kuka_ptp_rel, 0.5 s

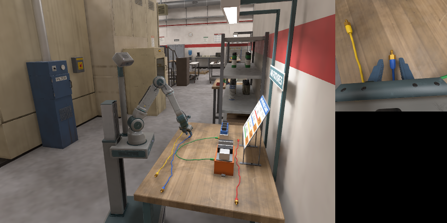R joints -30 29 -16 130 -81 -31 43, 485 216 37, 27 50 -82, 88 -48 0, 35. Torso joints 541. Base. Camera 505 -1682 800, -10 95 -28, 99 10 -3

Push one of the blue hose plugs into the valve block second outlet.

PTP_REL {A1 0.42, A2 2.10, A3 0.15, A4 -0.62, A5 2.35, A6 -0.65, A7 -2.58}
